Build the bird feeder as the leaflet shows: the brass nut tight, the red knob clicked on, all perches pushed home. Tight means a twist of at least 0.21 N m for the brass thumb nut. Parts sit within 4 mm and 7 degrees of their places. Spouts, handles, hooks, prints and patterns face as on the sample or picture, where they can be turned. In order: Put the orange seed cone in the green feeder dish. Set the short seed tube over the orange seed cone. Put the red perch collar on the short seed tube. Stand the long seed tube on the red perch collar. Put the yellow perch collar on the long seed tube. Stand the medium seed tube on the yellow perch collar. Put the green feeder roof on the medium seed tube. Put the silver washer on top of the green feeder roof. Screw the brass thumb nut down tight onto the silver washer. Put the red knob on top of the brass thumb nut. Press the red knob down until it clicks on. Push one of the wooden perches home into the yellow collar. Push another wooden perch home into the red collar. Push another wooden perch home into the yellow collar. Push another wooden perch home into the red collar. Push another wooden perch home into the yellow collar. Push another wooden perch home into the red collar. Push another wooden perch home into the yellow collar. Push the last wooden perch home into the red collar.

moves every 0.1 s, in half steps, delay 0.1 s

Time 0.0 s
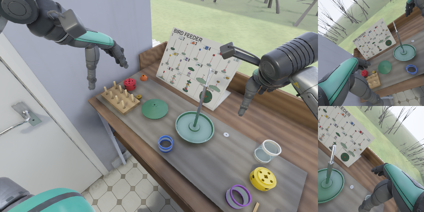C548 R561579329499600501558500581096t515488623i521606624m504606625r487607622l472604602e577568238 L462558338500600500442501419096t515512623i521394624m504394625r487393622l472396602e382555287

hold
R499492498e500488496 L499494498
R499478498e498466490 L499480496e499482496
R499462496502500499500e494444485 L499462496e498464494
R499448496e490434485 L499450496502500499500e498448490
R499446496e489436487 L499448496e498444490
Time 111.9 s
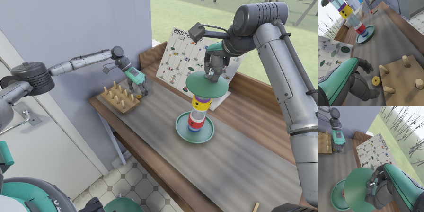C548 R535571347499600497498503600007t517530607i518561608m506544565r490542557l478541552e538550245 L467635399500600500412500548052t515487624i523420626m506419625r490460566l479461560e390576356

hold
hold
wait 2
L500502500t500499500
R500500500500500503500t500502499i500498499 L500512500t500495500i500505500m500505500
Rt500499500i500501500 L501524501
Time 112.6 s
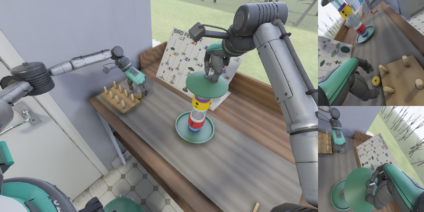C548 R535571347499600497498503600007t517530607i518561608m506544565r490542557l478541552e537550245 L467635399500600500412500548052t515487624i523420626m506419625r490460566l479461560e390576356

R501498499500500506500 L501528501t500495500i500505500m500505500
R501498499500500506500t500498500i500502500 L501526501t500496500i500506500m500505500
Rt500496500i500505500m500500502r500500501l500500501 L500514500t500496500i500506500m500505500
R500494500501500501500t500492500i499509500m500499505r500500502l500500503 Lt500496500i500506500m500505500
R499484499t499491500i498511500m500500506r500498506l500499503 Lt500496500i500506500m500505500
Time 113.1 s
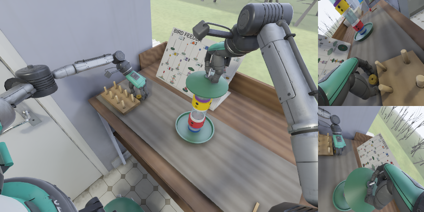C548 R536571347495600496498504600011t517528607i518563608m506544565r490542557l478541552e537551246 L468641400500600500412500548038t515480624i523428626m506427625r490460566l479461560e392579355

R499472499500500497500m500500506l500500503 Lt500496500i500506500m500505500
R497462500499500496500t499497499m500500505r500500504l500500502 Lt500496500i500506500m500505500
R499458501500500494500r500500502 Lt500496500i500506500m500505500
R500462500r500500502l500500502 Lt499500500i500501499m500505500
R499470499500500497500r500500502 Lm500505500
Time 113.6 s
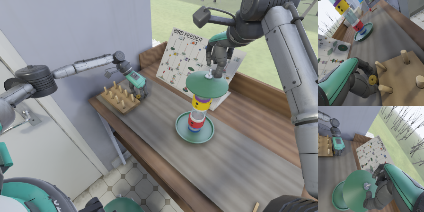C548 R535564347497600497498503600025t516519606i516574608m506544573r490541564l478541556e536547247 L468640400500600500412500548026t515476625i524435626m506435625r490460566l479461560e392578355

Rr500500502 Lt501495499i500504499m500501500
R500494500 Lt501488498i499507499m500502499r500500498l500500498
Rl501499501 Lt501486497i499507499m500502498r500500497l501500497
hold
Li499508498m500504498r500500497l501499497
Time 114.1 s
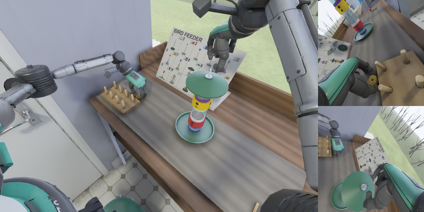C548 R535560347499600497498503600025t516519606i516574608m506544574r490540566l478540558e535545248 L467640400500600500412500548024t515475625i524437626m507436625r490460564l479461558e391578355

Lt502488497r500500497
Rl501499501 Ll500500498
Rt501498504i500503505m500500504 Lr500500497l500500498
Rt501491513i501513514m499504522
Rt502480517i503524516m498527543 Lr500499497l500499498
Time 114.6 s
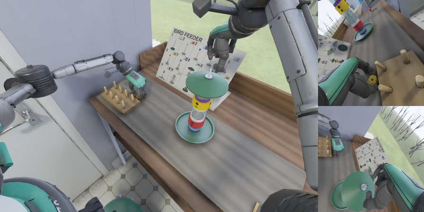C548 R535560347499600497498503600025t516519607i516575609m506543575r490540566l479539560e535545248 L467640400500600500412500548023t514475624i524437626m507436625r490460560l479460555e391578355

Rt500473512i505525510m500552545
Rt499477505i505514504m501556529
Ri505505500m502537508 Lt503488498r499499498l500499498
Rt498495499i503503499m501518500
Ri502503499
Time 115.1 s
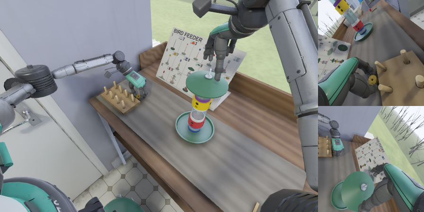C548 R535560347499600497498503600096t517489623i522603625m506600626r490540566l479539560e535545248 L467640400500600500412500548023t515475624i524437626m507436625r490459557l478459552e392578355

Lt502487497m499504499r500498499
hold
hold
hold
Lt502488498
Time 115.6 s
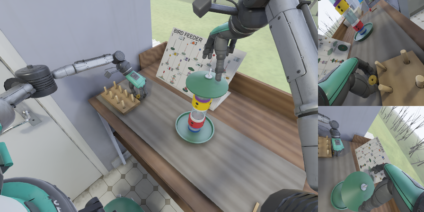C548 R535560347499600497498503600096t515488623i524606624m506606625r490540566l479539560e535545248 L467640400500600500412500548023t515475625i524437626m506436625r490457556l478459551e392578355

hold
hold
hold
hold
hold
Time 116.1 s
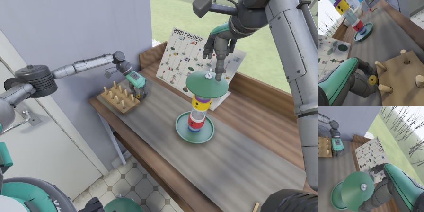C548 R535560347499600497498503600096t515488623i524606624m506606625r490540566l479539560e535545248 L468640400500600500412500548023t515475625i524437626m506436625r490457556l478459551e392578355

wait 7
Lt501488497i499508497m500503499
hold
hold
R503498492503504503500t500508501i500493501m500497500 L501492499
R507498478505510506500t500510501i500491501m500491500 L503482497500498500500
R515498457512518510500t500509501i500492501m500488500 L510462491500494500500
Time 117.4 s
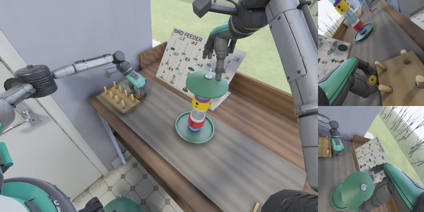C548 R535560346498600497499503600096t515489623i524605624m506606625r490540566l479539560e536545247 L468640399500600500412500548023t515475625i524437625m506436625r490457556l478459551e391578355

R520496439518526516500t500507500i500494500m500490500 L519442482500486500500
R522496423522534521500i500495500e549530390 L531422472500478500500
R521498413524538524500t500506500m500499500e541532379 L538412465500472500500t501486497i498509498m500504499
R518508410526538525500t500501500m500499500e530534373 L544406460500468500500t502485496i498510497m500505498
R514516414524538527500 L547406460500466500500t502484496i498511497
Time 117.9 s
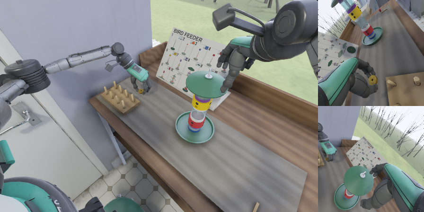C548 R540559331485598516525488596077t515501624i524593625m506593625r490540566l479539560e547552224 L474624395500600500406500534023t515475625i524437625m506436625r490457556l478459551e386573356

R508528428524538527500 L549408458499466499500
R501544445523538525500 L549412456499466499500
R493560469524538524500 L550412454500466500500e510464505
R489572488524538524500 L552412456500466500500
R487578506523536525500 L553414454500466500500
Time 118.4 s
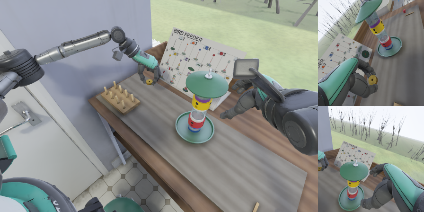C548 R541568315476586545560477576076t515502624i524593625m506593625r490540566l479539560e547562195 L487600383500600501400500504023t515475625i524438626m506436625r490457556l478459551e386564357

R485578519523536525500 L555416453499466499500
R486580526524538524500 L555418450499466499500
R487578531526540525500 L556420449500464500500
R488578535526540525500e493564536 L560422448500464500500
R490578536527540524500e488572543 L563424448500466500500
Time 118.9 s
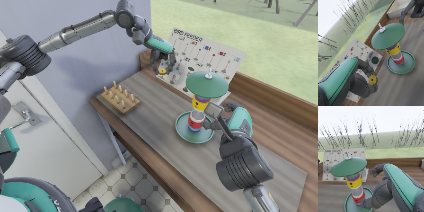C548 R538588321478568570586480546076t515501624i524593625m506593625r490540566l479539560e546574193 L501579371500600500404501473023t515475625i524438626m506436625r490457556l478459551e397555358

R490576536527540524500e481580550 L565426446500466500500e580444481
R490576536526540522500e472586555 L568434446500466500500e585444471
R491566541525536521500e466578558 L573442447500466500500
R492558545520530519500e463566561 L577454448500466500500
R495540551514522512500e467548562 L576472455500470500500
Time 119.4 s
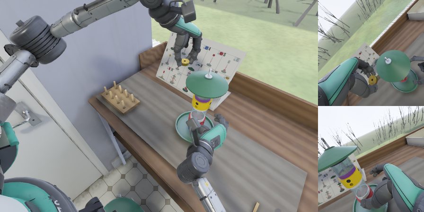C548 R536607332494546589599494510076t515501624i524593625m506593625r490540566l479539560e540594206 L519560357500600500417500445023t515475625i524438626m506436625r490457556l478459551e419542352

R496526555508514506500e473532562 L570488464500474500500
R497510557e482516557 L552500477501482499500
R499502552501502501500e488504549 L533502489501488499500
R500498538 L513502496t503487497i498510497m500504499
R499498523 L504500499t503489497i498509497m500503499
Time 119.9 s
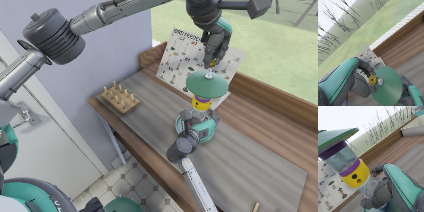C548 R536614346501539592600500499076t515501624i524593625m506593625r490540566l479539560e534602222 L535557349500600500430500429023t515475625i524438626m506436625r490457556l478459551e437536340

R498498510
hold
Lm500502499
hold
hold
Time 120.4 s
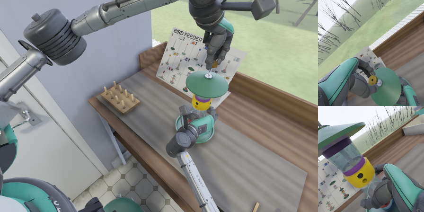C548 R536613349501539592600501499076t515501624i524593625m506593625r490540566l479539560e533602224 L536557348500600500430500428023t516475624i524438626m506436625r490457556l478459551e438536340

L497500500499498499500
L497504500t501488498i499508498
L499506501500498497500
L499508501
Rr501500500 L499510501
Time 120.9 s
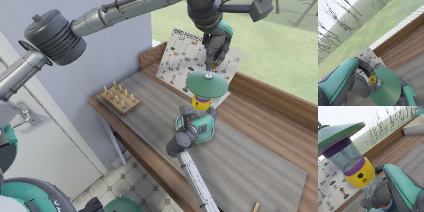C548 R536613349501539592600500499076t515501624i524593625m506593625r490540566l479539560e533602224 L535558349502600500431501427023t515475625i524437626m506436625r490457556l478459551e437537341

L499512501499500499500
L499510501
L499510501
L500510500
Rr499500500 L500512500
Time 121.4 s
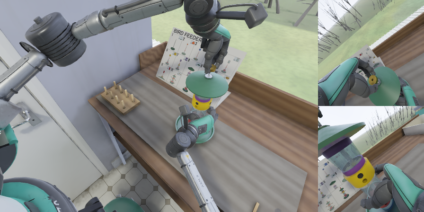C548 R536613349501539592600500499076t515501624i524593625m506593625r491540566l479539560e533602224 L535561349502600499431501427024t515475625i524437626m506436625r490457556l478459551e436538342

L500510500
L500510500
L500510500
L500510500
L500508500
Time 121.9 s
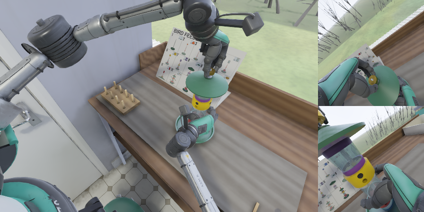C548 R536613349501539592600500499076t515501624i524593625m506593625r490540566l479539560e533602224 L535564349502600499431501427023t515475625i524437626m506436625r490457556l478459551e436540343

L499506501
L499502501
hold
L500500500t502486497i498510497m500504499
hold
hold
Lm500503499
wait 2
Rt500506500i500494500m500495500 L500500500500510500500t501487497
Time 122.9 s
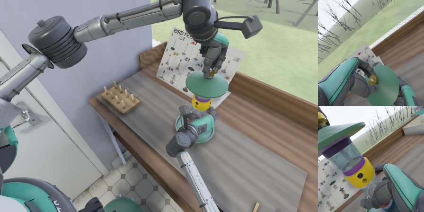C548 R535613349501539592600500499076t515501624i524593625m506593625r490540566l479539560e533602224 L535565349502600499431501427023t515475625i524438626m506436625r490457556l478459551e435540343

R500498503t500507500 L500500500500520500500t502485496i498510496
Ri500494500m500495500 L499500501500530500500m500504498
Rt500506500i500494500m500495500 L500500500500536500500i498511496
Rt499505500i500494500m500495500 L500500500500540500500m500504499
Rt499505500i500494500m500495500 L500500500500540500500
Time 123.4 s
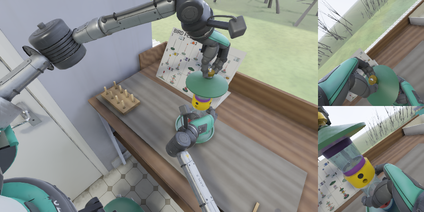C548 R536613349501539592600500499061t516509624i524584625m506586625r490540566l479539560e533602225 L535565349502600499416501445023t516475625i524437626m506437625r490457556l478459551e433542345

Rt500504500i500495500m500495500 L500498500500540500500
Rt500504500i500495500m500495500 L500500500500540500500t499485497m500503499
Rt500499500i500495500m500495500 L500500500499540499500
Ri500495500m500495500 L500500500499538499500
Rt500504500i500499500m500499500 L500500500500538500500
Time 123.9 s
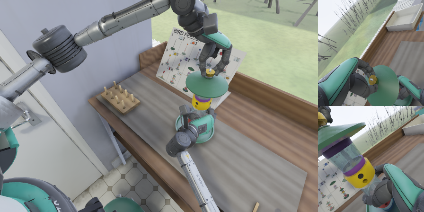C548 R536613349501539592600500499051t515512624i524577625m506579625r490540566l479539560e533602225 L535565349502600498402501479023t515475625i524437625m506437625r490457556l478459551e432546347

Rt501512499i500496500m500496499r500500498l500501498 L500500500500540500500
Rt501520498i499493499m500492498r500500497l500500497 L500500500500540500500e509502495
Rt501520497i499490498m500490497l501500497 L500500500500538500500
Rt501520497i499489498m500488497r500500497l501500497 L499500499500524500500
Rt502520497i499488498r500500497 Lt500484496
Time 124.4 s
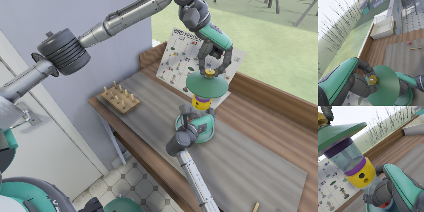C548 R535613349501539592600500499047t515516624i524576625m506578625r490540563l479539557e533601225 L535566348501600498401501513023t515475625i524437626m506437625r490457556l478459551e434548346

Rl500500498 Lm500504499
Rr500500497l500500498 Lt501484496
Rt502525495i499487498m499487497l500500498 L500500500t501488497i499509497m500503499
Rt504540487i498480495m499479493r500501498l500501498 L507500499503500500500t500496499i500503499m500501499
R500500500500498500500t505547482i497476493m499476491r500501498 L514500501504500502500t500501500i500499500m500499500
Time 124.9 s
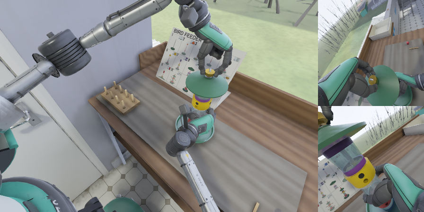C548 R535613349501539592600500499046t515516624i524575625m506578625r490540559l479539554e533601225 L535566348501600498401501514023t515475625i524437625m506437625r490457556l478459551e434548346

R501500499500496500500t505548481i497475492m499474491l500501499 L519500509504494502500i500498500m500498500
R501502499500494500500t505546482i497474492r500501498l500501499 L522500518503490500500t499500500i500497500m500497500
R501504499501492501500l500501499 L525500518501488499500t499499499i500497500m500497500
R500504500501490501500r500501499l500501499 L525500512500486500500t499501499i500493500m500494500r500501501l500501501
R500506500499490501500 L528500504500486500500i500492500m500493500r500501502l501503503
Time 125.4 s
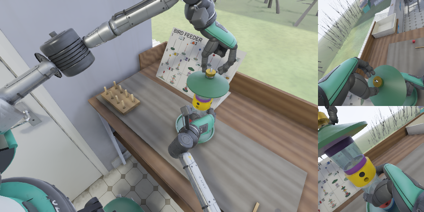C548 R535613349497538592600500504043t515518624i523575625m505578625r490542557l478541552e533601223 L540566352500600500400500507034t514483625i524435625m506434625r490457556l478459551e439547343

R501506499499490501500t504546482r499501499 L529498496500486500500t501497499r500502506l501502505
R501506499500492503500 L525498486501486499500t503494499r500501504
R500508500500492503500 L518498478501486499500t505492499r500503504l500500503
L510498472500486500500t507492499r500501505
R501510501499496501500 L498500472499486499500t509493500l500500502
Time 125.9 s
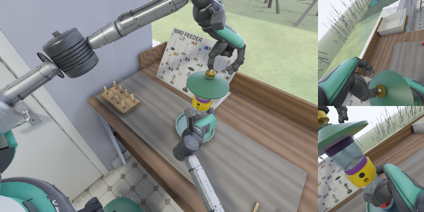C548 R535613349490538592599500511043t515518624i523575625m505578625r490543556l478542551e535600221 L545566350500600500400500495040t508482623i524427625m506427625r490460562l479461556e443545339

L488500475499486499500t512495500
L481502482500486500500t515497501l501500502
L478504490499486501500t517500502r500500501
Rt505547481i498477494m500476492 L479506498497486500500t518504502l500500502
L483508505497484500500t519508503l500500501
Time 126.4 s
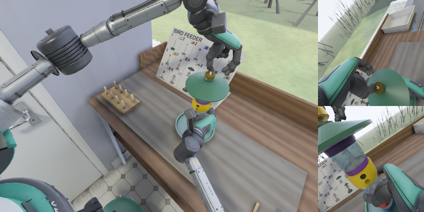C548 R535612348489538592599499512042t515517624i523573625m506577624r490543556l478542551e535599219 L540565348500600500401500483027t509469622i524427625m506427625r490460566l479461559e438545343

L487508512499484501500t518513503e480494510
L494508517499486501500t517517503
L503506519500486500500t515518502
L512500519500486500500t511511500
Ri497476493m499476492 L518498516500486500500t506503499
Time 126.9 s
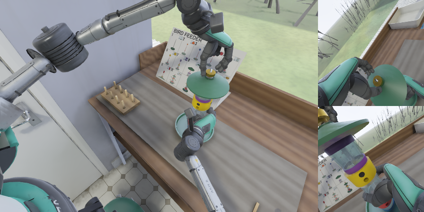C548 R535614350489539591599499513042t517518624i524573625m506577624r489543556l478542551e535600220 L538566353500600500404500471045t524488625i524427625m506427625r490460566l479461559e434545345

L525498510501486499500t504497499
L528498504501486499500t502492500
L530500497500486500500t499488500
Rt501546482i498475492 L526500490500484500500t498484500
L518502481501484499500t497480499
